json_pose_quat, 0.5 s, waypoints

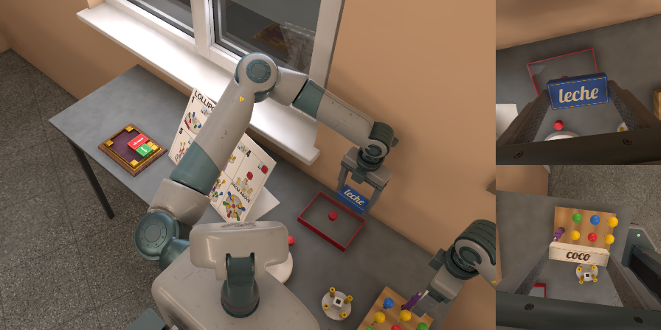R 401 -281 278, 0 0 -100, -100 4 0, 94. L 587 9 186, 1 0 -100, -6 -100 0, 94. Base. Camera -132 -170 1208, 47 39 -80, 65 -76 1
{"right": {"position": [0.401, -0.281, 0.278], "rotation": [0.000, 0.694, -0.720, -0.001], "gripper": 0.094}, "left": {"position": [0.587, 0.009, 0.186], "rotation": [0.000, 1.000, -0.030, 0.004], "gripper": 0.094}, "base": [0.000, 0.000, 0.000]}

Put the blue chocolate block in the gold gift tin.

{"right": {"rotation": [0.001, 0.694, -0.720, 0.000], "gripper": 0.080}, "left": {"position": [0.589, 0.184, 0.306], "rotation": [-0.002, 1.000, -0.029, 0.002], "gripper": 0.080}}
